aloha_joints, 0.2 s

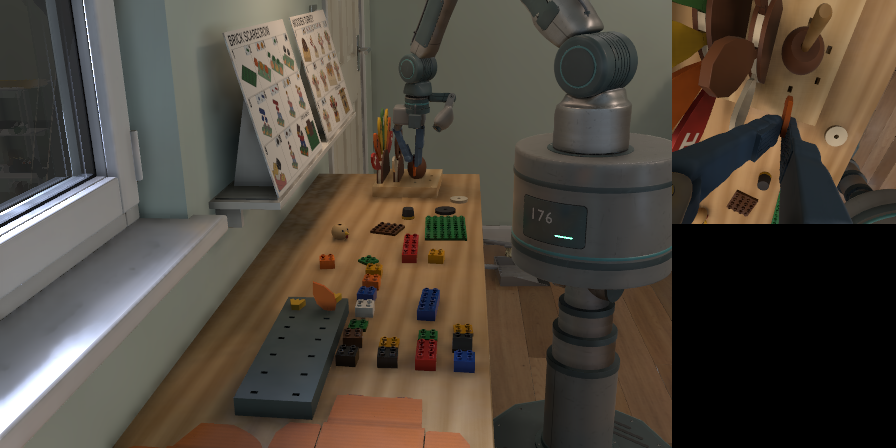R joints 94 42 110 0 25 -129, -3 -526 103, -1 -5 -100, -59 81 -4, 5. Torso joints 193. Base. Camera 1433 775 569, -63 -71 -31, -74 67 -4
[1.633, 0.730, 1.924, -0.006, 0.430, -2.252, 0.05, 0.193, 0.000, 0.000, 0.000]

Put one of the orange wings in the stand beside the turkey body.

[1.653, 0.758, 1.894, -0.016, 0.426, -2.262, 0.00, 0.193, 0.000, 0.000, 0.000]
